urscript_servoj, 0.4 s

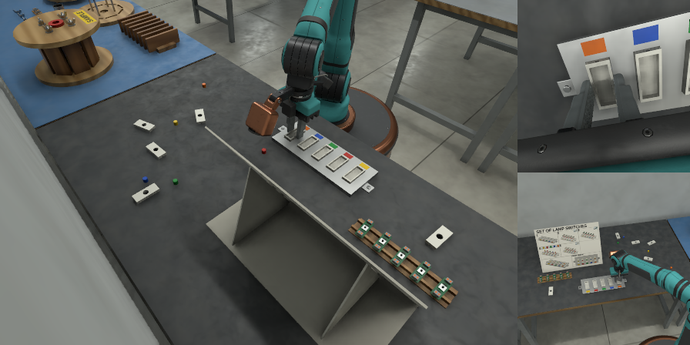R joints -36 0 114 -1 65 27, 521 330 24, 1 -1 -100, -15 99 -1, 25. Base. Camera 986 883 636, -35 -57 -74, -84 54 -1
servoj([-0.6272, -0.0001, 1.9953, -0.0134, 1.1408, 0.4781])
rq_move(197)
set_base([0.000, 0.000, 0.0000])

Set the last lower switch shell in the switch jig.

servoj([-0.6228, 0.0014, 1.9946, -0.0050, 1.1420, 0.4778])
rq_move(167)
set_base([0.000, 0.000, 0.0002])
